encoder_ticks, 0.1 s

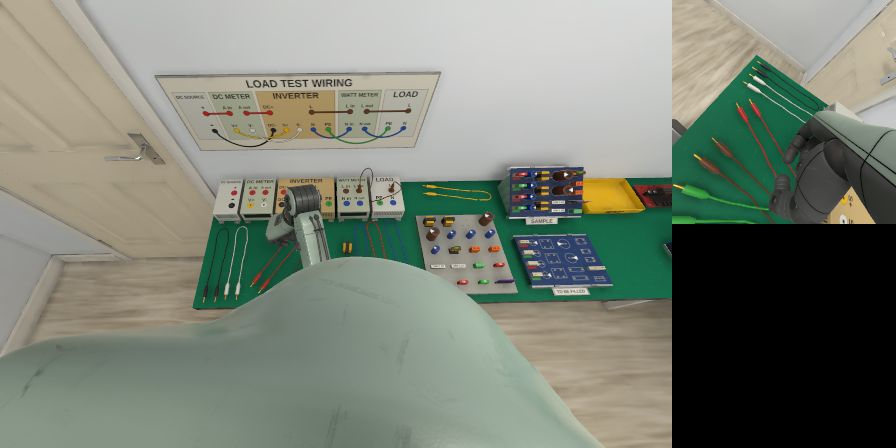R joints -29 3 115 20 -106 -61, 395 240 108, 7 -26 -96, -11 96 -27, 7, tips 22 38 129, 24 76 131, 7 52 89, -14 49 80. Torso joints 727. Base. Head 15 61. Camera 93 17 888, 46 12 -88, 26 -97 0
1716,2082,3355,2272,839,1356,7,22,38,129,24,76,131,7,52,89,-14,49,80,727,0,0,2048,2220,2747

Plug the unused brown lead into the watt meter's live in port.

1708,2089,3305,2337,809,1360,7,23,38,129,24,76,130,8,52,89,-14,49,79,727,0,0,2048,2221,2747
